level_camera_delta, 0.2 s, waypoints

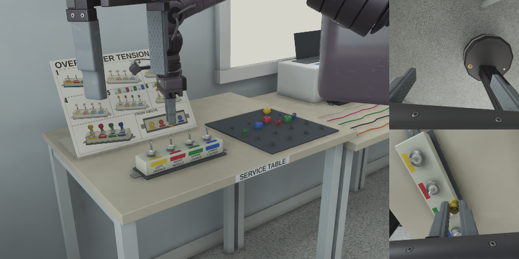R -75 336 1016, 0 100 0, -28 0 96, 14. L -72 87 421, 0 100 0, 44 0 90, 110. Base. Camera 1308, -1 34 94, 100 3 0

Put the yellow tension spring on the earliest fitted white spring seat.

R455504432500500500486 L500500500500500500500 B500501500
